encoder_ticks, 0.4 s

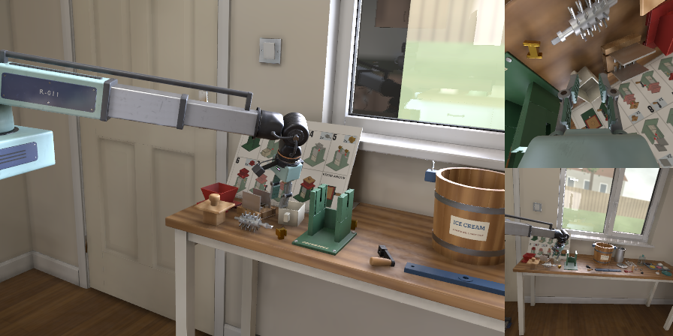R joints 60 82 161 161 20 -87 -32, 494 -615 90, 25 24 -94, 46 82 33, 34. Torso joints 688. Base. Camera -742 -1102 540, 87 41 -26, 43 -90 3
2730,2976,161,161,2272,1058,1686,34,688,0,0,2048

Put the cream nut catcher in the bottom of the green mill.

2726,2976,148,148,2211,1173,1324,34,688,0,0,2048
